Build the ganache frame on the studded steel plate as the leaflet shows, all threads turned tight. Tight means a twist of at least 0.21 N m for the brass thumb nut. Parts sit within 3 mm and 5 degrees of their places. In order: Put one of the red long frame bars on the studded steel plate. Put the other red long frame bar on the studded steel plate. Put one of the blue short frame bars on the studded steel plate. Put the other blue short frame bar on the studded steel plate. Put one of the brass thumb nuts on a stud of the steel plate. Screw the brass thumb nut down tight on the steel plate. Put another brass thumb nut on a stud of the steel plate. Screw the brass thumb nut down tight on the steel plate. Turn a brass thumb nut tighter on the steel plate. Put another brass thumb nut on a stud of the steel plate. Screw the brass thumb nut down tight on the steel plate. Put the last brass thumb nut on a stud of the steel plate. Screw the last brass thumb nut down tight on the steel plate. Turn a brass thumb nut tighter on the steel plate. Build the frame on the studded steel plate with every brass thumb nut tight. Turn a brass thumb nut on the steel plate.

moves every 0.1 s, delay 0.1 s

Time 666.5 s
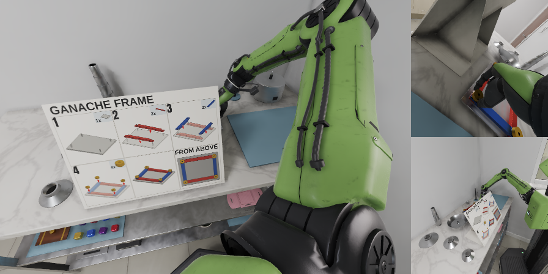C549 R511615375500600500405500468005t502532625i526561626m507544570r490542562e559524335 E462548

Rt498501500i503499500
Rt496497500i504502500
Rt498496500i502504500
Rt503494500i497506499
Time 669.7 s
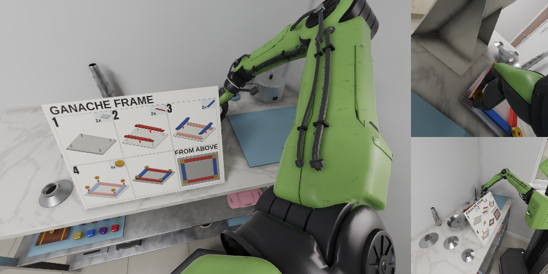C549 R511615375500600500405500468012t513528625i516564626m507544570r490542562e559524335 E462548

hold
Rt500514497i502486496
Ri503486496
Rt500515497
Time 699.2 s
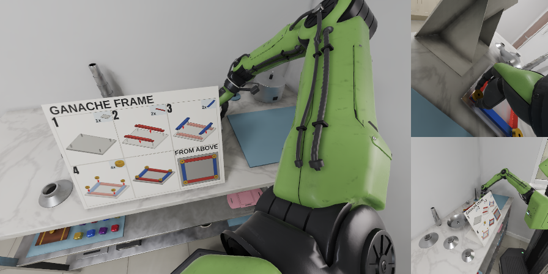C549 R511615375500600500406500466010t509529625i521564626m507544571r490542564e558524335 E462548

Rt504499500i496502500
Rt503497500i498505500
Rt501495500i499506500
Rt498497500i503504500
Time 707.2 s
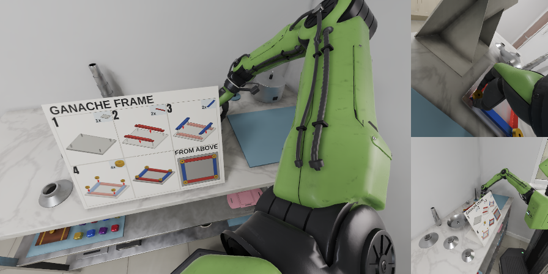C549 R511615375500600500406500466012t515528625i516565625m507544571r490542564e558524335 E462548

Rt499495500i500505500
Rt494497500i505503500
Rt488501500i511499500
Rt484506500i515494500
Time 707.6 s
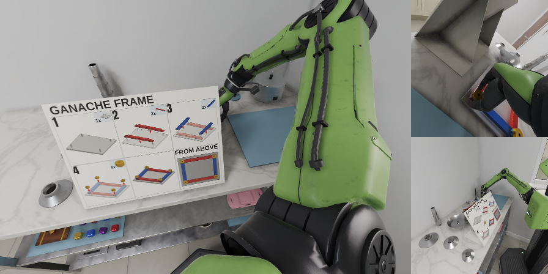C549 R511615375500600500406500466019t514524625i516570626m507544571r490542564e558524335 E462548

Rt486508500i513493500
Rt495510500i505491500
Rt504512499i497489498
Rt510514499i493487497
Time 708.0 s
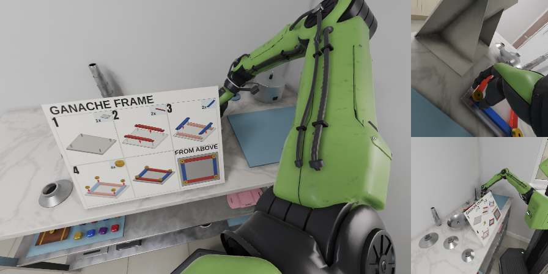C549 R511615375500600500406500466009t497530625i532563626m507544571r490542564e558524335 E462548

Rt511508500i494491497
Rt511507500
Rt512507499i495493497
Ri494493496
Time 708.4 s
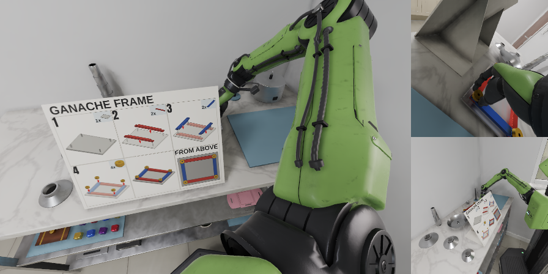C549 R511615375500600500406500466003t501534625i528559625m507544571r490542564e558524335 E462548

Rt512508497i493493496
Rt513509497i493492496
Rt513510497i494491497
Rt512512497i495490497
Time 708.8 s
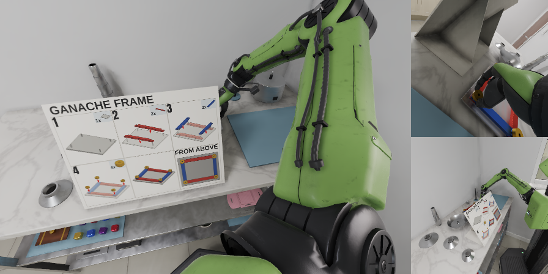C549 R511615375500600500406500466009t506530625i522564625m507544571r490542564e558524335 E462548

Rt510513496
Rt505499499i497501500
Rt502497499i498504500
Rt501495500i499505500
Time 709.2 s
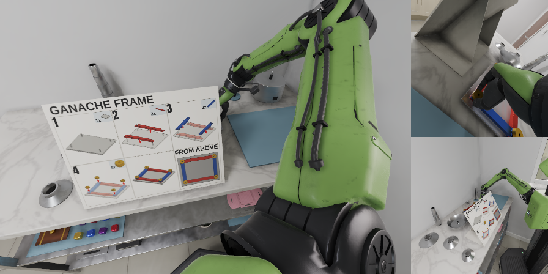C549 R511615375500600500406500466012t514528625i516566625m507544571r490542564e558524335 E462548

R500500500t497497500i502504500
Rt491499500i509501500
Rt485504500i514496500
Rt485507500i515493500
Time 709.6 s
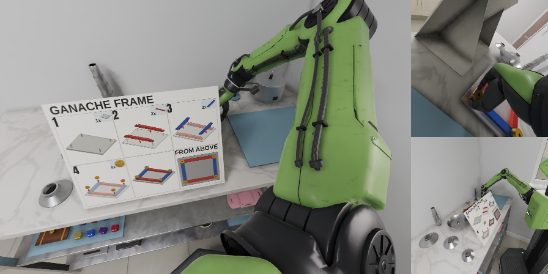C549 R511615375500600500406500466019t512524625i518571626m507544571r490542564e558524335 E462548

Rt491509500i508492500
Rt501511500i500490499
Rt509513499i494487497
Rt511513499i493487497
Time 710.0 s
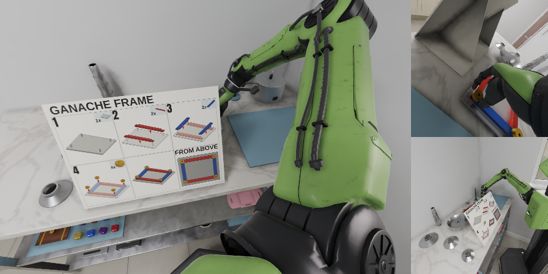C549 R511615375500600500406500466006t498532625i531562626m507544571r490542564e558524335 E462548

Rt511507500i495492498
Rt511507499i495493497
Rt512507499i494493497
Rt512508498i493493496
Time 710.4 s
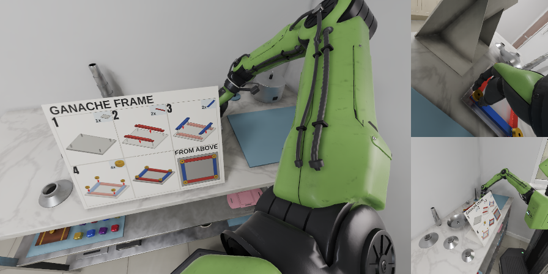C549 R511615375500600500406500466004t502533625i528559626m507544571r490542564e558524335 E462548

Rt512509497i493492496
Rt513510497i494491496
Ri495490497
Rt511512497i496489497
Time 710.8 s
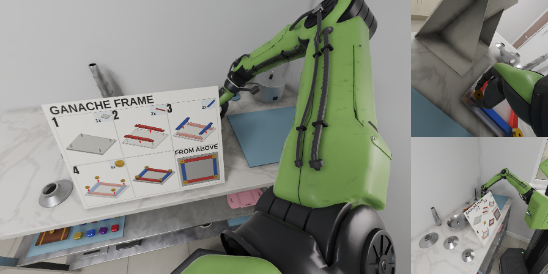C549 R511615375500600500406500466010t508530625i521564625m507544571r490542564e558524335 E462548

Rt509513496i497489497
Rt503498500i497503500
Rt502495500i499505500
Rt499495500i501505500
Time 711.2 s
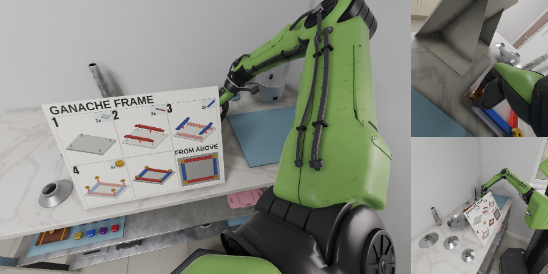C549 R511615375500600500406500466012t515528625i515566626m507544571r490542564e558524335 E462548

Rt494497500i507503500
Rt487502500i512498500
Rt484507500i515494500
Rt488509499i511492499
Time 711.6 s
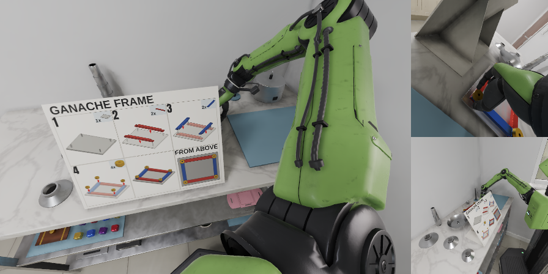C549 R511615375500600500406500466018t509524625i522570626m507544571r490542564e558524335 E462548

Rt497510499i503491499
Rt506512499i496489498
Rt510513499i493487497
Rt511508500i494492498
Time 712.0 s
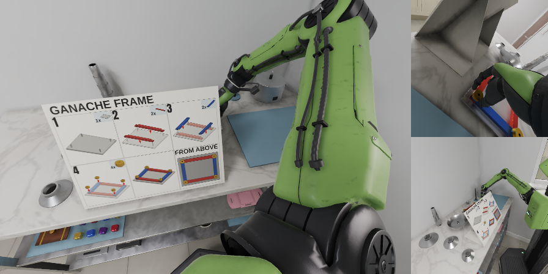C549 R511615375500600500406500466003t499534625i530560625m507544571r490542564e558524335 E462548

Rt511507500
Rt512507499i495493497
Rt512508498i495493497
Rt512509497i494492496
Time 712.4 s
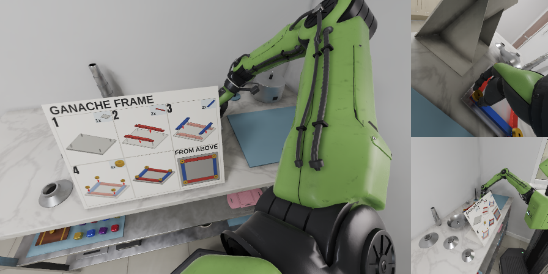C549 R511615375500600500406500466005t502532625i527560626m507544571r490542564e558524335 E462548

Rt512510497i493492496
Rt512511497i493491497
Rt511512497i494490497
Rt510513496
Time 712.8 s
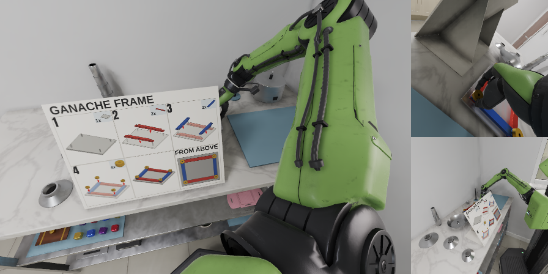C549 R511615375500600500406500466010t509529625i520564625m507544571r490542564e558524335 E462548

Rt503499500i497502500
Rt502496500i499505500
Rt500495500i500505500
Rt496497500i504503500
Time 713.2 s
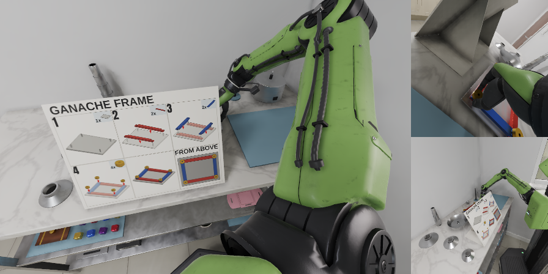C549 R511615375500600500406500466014t515527625i515567626m507544571r490542564e558524335 E462548

Rt489500500i510500500
Rt485505500i515495500
Rt486508499i514493500
Rt494509499i507492499
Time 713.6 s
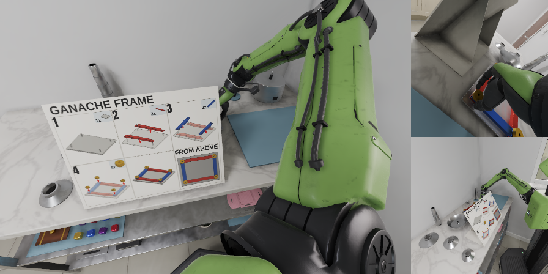C549 R511615375500600500406500466017t505525625i524569626m507544571r490542564e558524335 E462548

Rt503511499i499490498
Rt509513499i493487497
Rt511509500
Rt511508500i495492498
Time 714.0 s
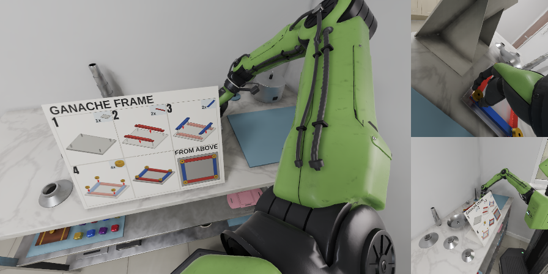C549 R511615375500600500406500466002t500534625i530559625m507544571r490542564e558524335 E462548

Rt511507499i495493497
Rt511508498i494493497
Rt511509498i493493497
Rt512510497i493492497
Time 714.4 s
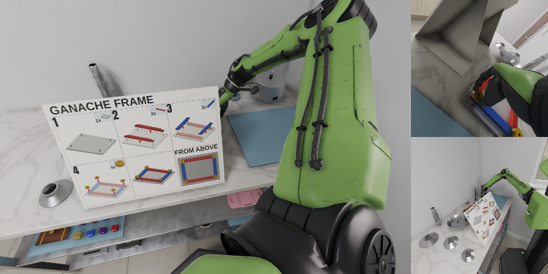C549 R511615375500600500406500466006t504532625i527560625m507544571r490542564e558524335 E462548

Rt512511497i493491497
Rt512512496
Rt510513496i496489496
Rt504500500i497502500
